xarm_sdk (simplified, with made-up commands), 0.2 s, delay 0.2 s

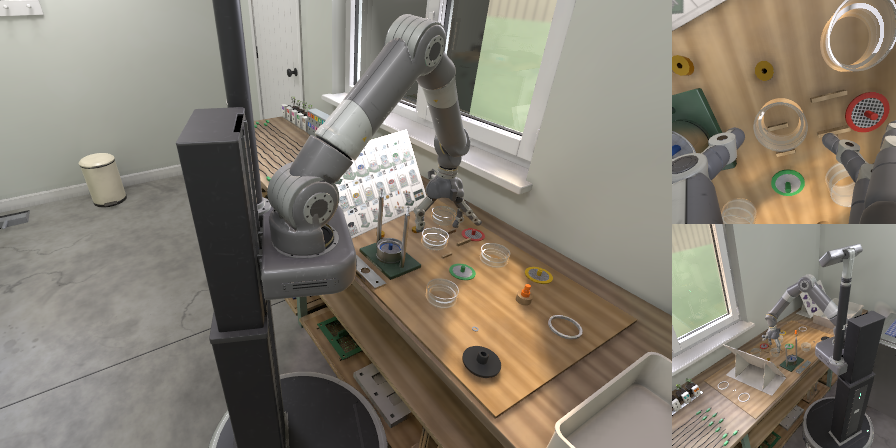R 511 309 90, -1 -1 -100, 100 8 -1, 103, tips 0 -64 176, 30 125 157, 0 62 178, -30 122 159. Base. Camera 26 -730 780, 12 84 -53, 99 -14 0
arm.set_servo_cartesian([510.6, 308.7, 89.5, -179.5, 0.3, 94.5])
arm.set_gripper_position(576)
arm.move_thumb(0.0, -64.3, 175.8)
arm.move_index(30.3, 124.8, 156.9)
arm.move_middle(0.0, 62.2, 178.2)
arm.move_ring(-30.3, 122.5, 159.0)
base.move(0.0, 0.0, 0.0)

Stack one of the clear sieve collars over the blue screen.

arm.set_servo_cartesian([508.8, 308.8, 77.4, -179.9, 0.2, 94.5])
arm.set_gripper_position(580)
arm.move_thumb(0.0, -64.8, 175.7)
arm.move_index(30.3, 124.8, 157.1)
arm.move_middle(0.0, 62.4, 178.3)
arm.move_ring(-30.3, 125.3, 156.4)
base.move(0.1, 0.0, 0.0)
